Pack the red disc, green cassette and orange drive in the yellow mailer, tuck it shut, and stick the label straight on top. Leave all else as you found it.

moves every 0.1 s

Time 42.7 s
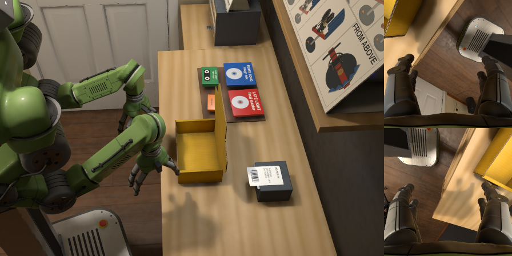C550 R474778431500600502587499549126t518426647i518574647m482574647r482426647e409744399 L456788495501600498426500433126t518574647i518426647m482426647r482574647e382749493

R499500500 L499500500
Lt500502499i500498499m500498499r500502499
Lt500510495i500490495m500490495r500510495
Lt500519488i500480489m500480489r500520489
Lt500522484i500476485m500476485r500524485
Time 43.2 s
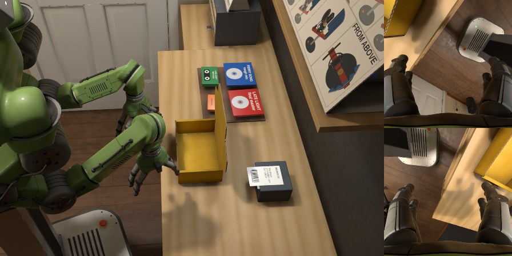C550 R473778431500600502587499549126t518426647i518574647m482574647r482426647e409744399 L456788495501600498426500433126t518588638i518412640m482412640r482588640e382749493

Lt500517486i500481487m500481487r500519487
hold
Li500496496m500496496r500504496
hold
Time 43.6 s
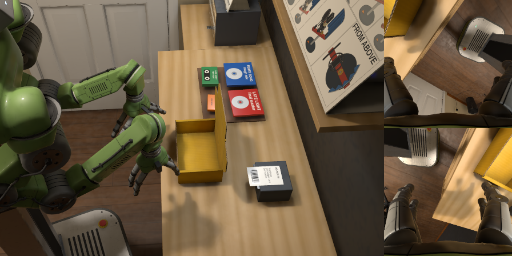C550 R473778431500600502587499549126t518426647i518574647m482574647r482426647e409744399 L456788495501600498426500433126t518601627i518398629m482398629r482602629e382749493

Lt500499500i500500499m500500499r500500499
R503497500499498499500t500506500i500494500m500494500r500506500 L501499502501502500500t500494505i500507504m500507504r500493504
R510493501499495497500t500512500i500489500m500489500r500511500 L505499505502506499500t500488510i500513508m500513508r500487508
R521488502498489494500t500511500i500489500m500489500r500511500 L510499510505512499500t500488509i500513508m500513508r500487508
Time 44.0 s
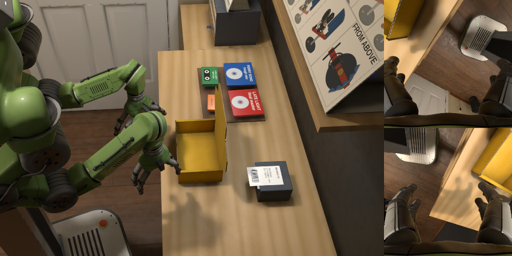C550 R476777431502600501585498552118t518433647i518567647m482567647r482433647e411743399 L458788496502600500423501436126t518595632i518405633m482405633r482595633e383749493

R533482503496483491500t500509499i500490499m500490499r500510499 L515500516507518499500t500488509i500512508m500512508r500488508
R540478504494479489500t500506500i500489500m500489500r500511500 L519500520509522498500t500493504i500510505m500510505r500490505
R543476504494477488500t500505500i500489500m500489500r500511500e528504515 L520501522510523498500t500501500i500501501m500501501r500499501e506499500
R544476503494477487500t500505500i500488500m500488500r500512500e516504508 L521500522510524497500t500501500i500501501m500501501r500499501e510499501
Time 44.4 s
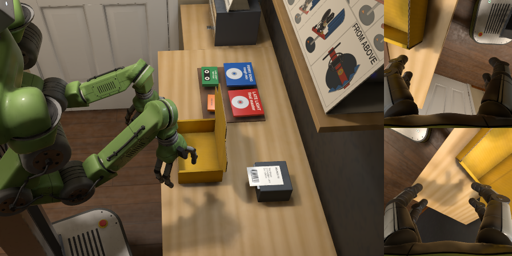C550 R495767433519598496562491578092t518444647i518552647m482552647r482448647e421743405 L467789505506599512406510467126t518586639i518416640m482416640r482584640e388747493

R544476502494477487500t500507500i500490500m500490500r500510500 L521499522510525497500t500491504i500514506m500514506r500486506
R545476500494477487500t500508500i500496500m500496500r500504500 L520499523510525497500t500497502i500501501m500501501r500499501
R545477496494477487500t500508500i500496500m500496500r500504500 L519501523510524498500t500494503i500507503m500507503r500493503
R544480490494477487500t500499500i500498500m500498500r500502500 L520500523510524498500t500503498i500493497m500493497r500507497
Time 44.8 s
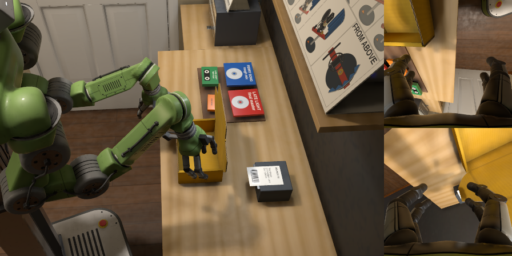C550 R515758432537593497530491595075t518453647i518544647m482544647r482456647e431741408 L477789516516596522401515505126t518580643i518422643m482422643r482578643e392748494

R544482484494477487500t500504500i500485499m500485499r500515499 L520500522510525497500t500503499i500495498m500495498r500505498
R544484482495477487500t500501500i500499500m500499500r500501500 L520500522510525497500
R545487483495478487500t500505500 L520499523510524497500i500498499m500498499
R546493490496482489500 L520500523510524497500
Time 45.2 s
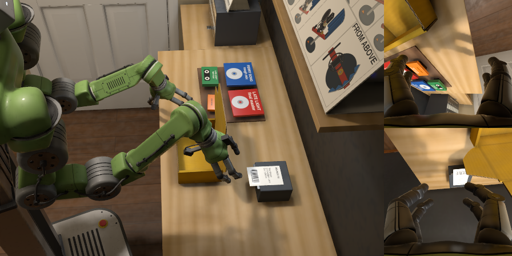C550 R535752425552585504496497600070t518455647i518541647m482541647r482459647e440743408 L486789526528592528411515543126t518584641i518417641m482417641r482583641e395750495

R547500499497487492500 L520500523510524497500
R544505506498493495500 L520500523510525497500
R538508511499497497500 L519501524510525497500e504500506
R527507512 L520500524510524497500
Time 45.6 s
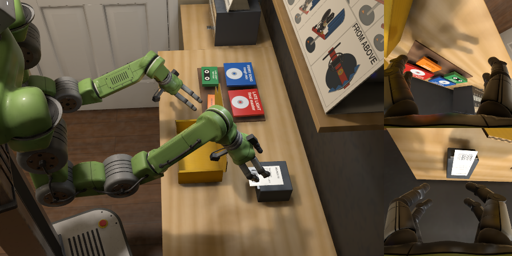C550 R554754428556583507486501599070t518457647i518542647m482542647r482458647e453741409 L496789536542587528433508574126t518584641i518416641m482416641r482584641e397751498

R514505508501500498500 L519500524509524497500
R504503504 L520499525508521497500
L523499527507516498500
R499500501 L526499529505511498500
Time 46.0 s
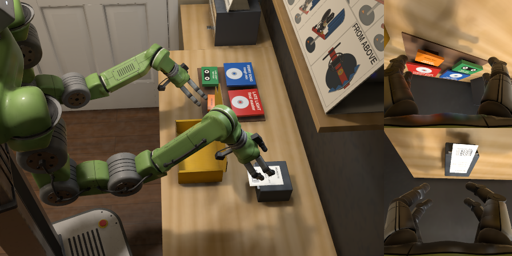C550 R556755429557582508487500599070t518457647i518542647m482542647r482458647e455741410 L507789547551583524457500590126t518584641i518416641m482416641r482584641e403750502

L527500530
L522500526
L515499517
L506498508
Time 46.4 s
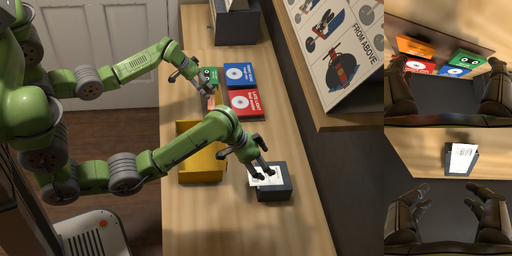C550 R557755430557582508487500599070t518457647i518542647m482542647r482458647e455741410 L516789556552582523459500591126t518584641i518416641m482416641r482584641e413748509

L501498502
L499499500500500500500
R499499499e506507501 Le502498501
L499499500
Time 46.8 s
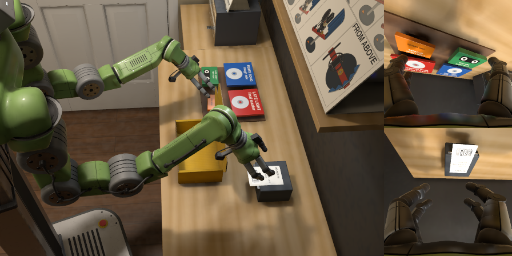C550 R556755430557582508487500599070t518457647i518542647m482542647r482458647e456743410 L516789556552582523459500591126t518584641i518416641m482416641r482584641e414747509

hold
hold
hold
hold
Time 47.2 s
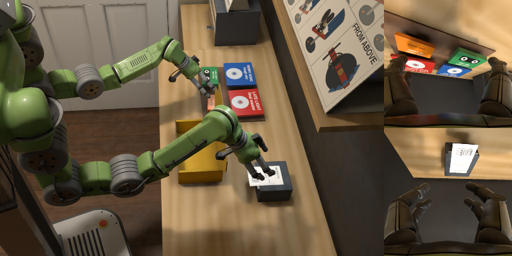C550 R557755430557582508487500599070t518457647i518542647m482542647r482458647e456743410 L516789556552582523459500591126t518584641i518416641m482416641r482584641e413747509

R497499499 L497500499
R497499499
hold
hold
hold
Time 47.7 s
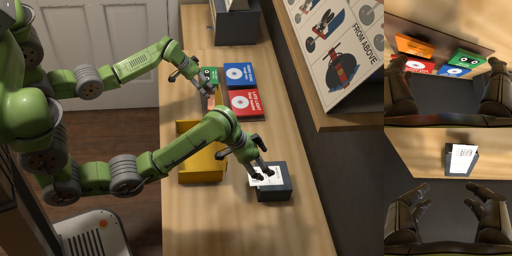C550 R556755429557582508487500599070t518457647i518542647m482542647r482458647e456743410 L516789556552582523459500591126t518584641i518416641m482416641r482584641e413747509

B502504496
B506513487
B511526475
B516538464
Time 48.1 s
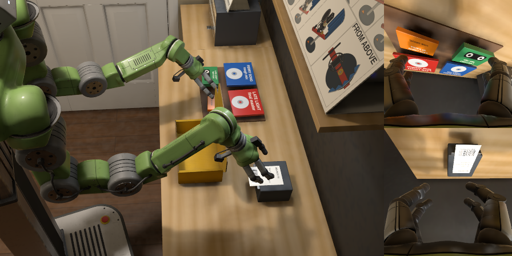C550 R556755427557582505492499600070t518457647i518542647m482542647r482458647e455743413 L522788556553582521464499593126t518584641i518416641m482416641r482584641e416747514

B521548455
B524554449
B525556446
B525554447
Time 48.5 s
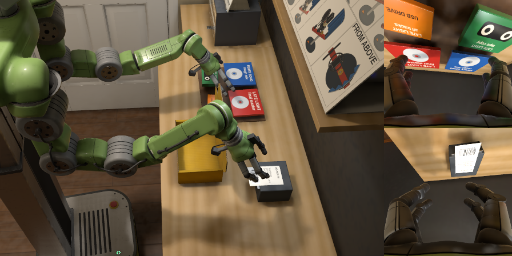C550 R554755427557582497505500600070t518457647i518542647m482542647r482458647e452743426 L537789560556582513477500597126t518584641i518416641m482416641r482584641e428747532

B523549452
B519542459
B514532469
L498497497 B508519481
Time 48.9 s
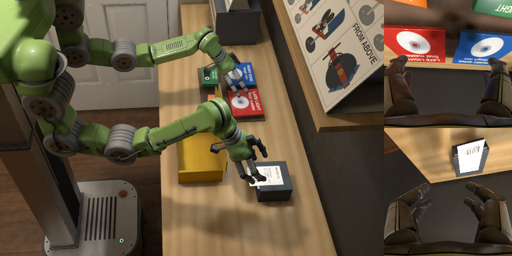C550 R553755426556582489518500598070t518457647i518542647m482542647r482458647e451743437 L554790559557582506490500599126t518584641i518416641m482416641r482584641e441747545

hold
hold
hold
hold
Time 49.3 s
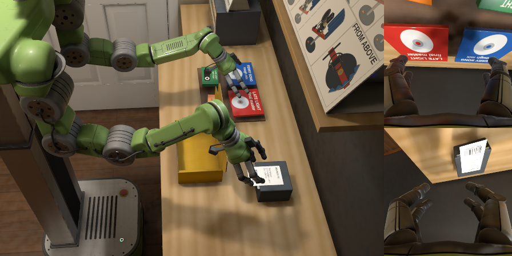C550 R552755423557582489519500598070t518457647i518542647m482542647r482458647e451743438 L553788557557582506490500600126t518584641i518416641m482416641r482584641e442747545

hold
hold
hold
hold
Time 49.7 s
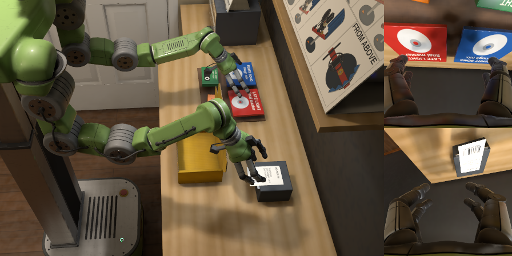C550 R552755425556582489519500598070t518457647i518542647m482542647r482458647e451743438 L554789558557582505490500600126t518584641i518416641m482416641r482584641e442747546

hold
hold
L499499497
L500500494
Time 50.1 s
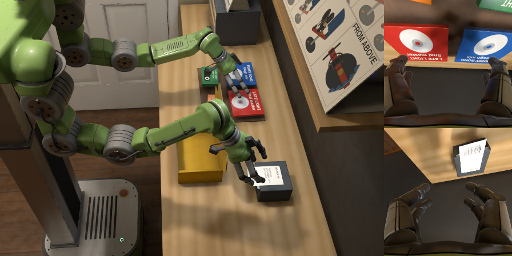C550 R552755424556582489519500598070t518457647i518542647m482542647r482458647e451743438 L554789557557582506490500600126t518584641i518416641m482416641r482584641e442747545

L501500489
L501499484
L500498481
L500499480
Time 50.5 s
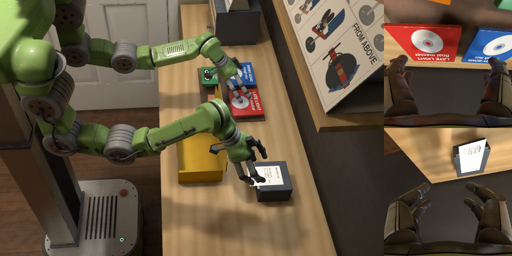C550 R552755424556582489519500598070t518457647i518542647m482542647r482458647e451743438 L555789550557582506490500600126t518584641i518416641m482416641r482584641e442747543

L501499480
L501499481
L501499482500501500500
L501499483
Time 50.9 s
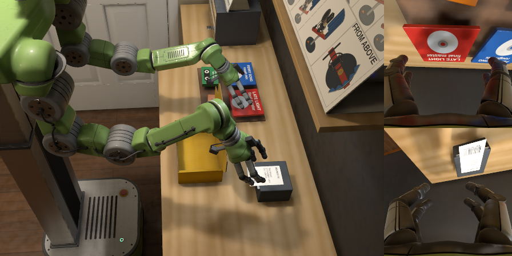C550 R552755424556582489519500598070t518457647i518542647m482542647r482458647e451743438 L555789541557582505491500600126t518584641i518416641m482416641r482584641e443747540

L500499487
L500499491
hold
L499499499
